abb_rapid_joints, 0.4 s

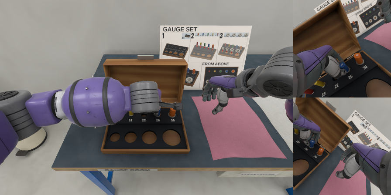R joints 66 59 -32 131 51 -86 43, 467 -212 960, 0 0 -100, 99 17 0, 41, tips 15 19 125, 21 75 125, 4 74 126, -12 75 122. L joints 95 24 -85 111 -150 82 -96, 506 -39 877, 4 -10 -99, -100 8 -5, 9, tips 15 -34 124, 21 -63 126, 4 -53 125, -12 -53 122. Torso joints 409. Base. Head 0 46. Camera 175 0 1290, 70 0 -72, 0 -100 0
T_ROB_R: MoveAbsJ [65.7,59.3,-32.1,131.4,51.2,-86.0,42.6], vmax, fine, tool0;
T_ROB_R: g_MoveTo 40.5;
T_ROB_R: Set_thumb [14.8,18.8,124.8];
T_ROB_R: Set_index [20.8,74.6,125.5];
T_ROB_R: Set_middle [4.4,74.1,125.6];
T_ROB_R: Set_ring [-12.4,75.1,121.9];
T_ROB_L: MoveAbsJ [95.4,23.6,-85.2,110.7,-149.6,81.9,-95.6], vmax, fine, tool0;
T_ROB_L: g_MoveTo 9.2;
T_ROB_L: Set_thumb [14.6,-34.1,123.6];
T_ROB_L: Set_index [20.6,-63.3,125.8];
T_ROB_L: Set_middle [3.8,-53.3,124.8];
T_ROB_L: Set_ring [-12.5,-52.5,121.7];
Set_torso [408.9];
Set_base [0.0,0.0,0.0];
Set_head [0.0,45.8];

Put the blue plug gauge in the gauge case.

T_ROB_R: g_MoveTo 40.7;
T_ROB_R: Set_thumb [14.7,18.9,124.8];
T_ROB_R: Set_middle [4.4,74.0,125.6];
T_ROB_L: MoveAbsJ [95.4,23.6,-85.2,110.7,-149.7,81.9,-95.6], vmax, fine, tool0;
T_ROB_L: g_MoveTo 9.5;
T_ROB_L: Set_thumb [14.6,-32.9,123.7];
T_ROB_L: Set_index [20.7,-64.4,125.8];
T_ROB_L: Set_middle [3.8,-54.3,124.8];
T_ROB_L: Set_ring [-12.5,-53.5,121.7];
Set_base [0.0,-0.2,0.0];
Set_head [0.0,45.7];
